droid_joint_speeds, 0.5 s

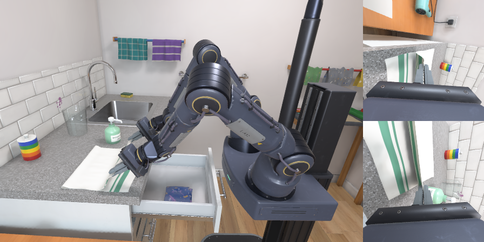R joints -37 54 -40 112 7 -30 101, 606 -155 983, 83 -3 -56, 56 -2 83, 2. L joints 1 51 17 108 36 -43 -142, 617 98 982, 83 -4 -56, 56 -3 83, 2. Torso joints 593. Base. Camera 392 715 1451, -3 -92 -39, -100 1 3

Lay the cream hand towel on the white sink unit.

[0.00, 0.05, 0.00, 0.05, -0.06, 0.04, 0.09, 0.97, 0.04, 0.04, 0.03, 0.06, 0.03, -0.02, -0.02, 0.97, 0.000, 0.000, 0.000, 0.000]
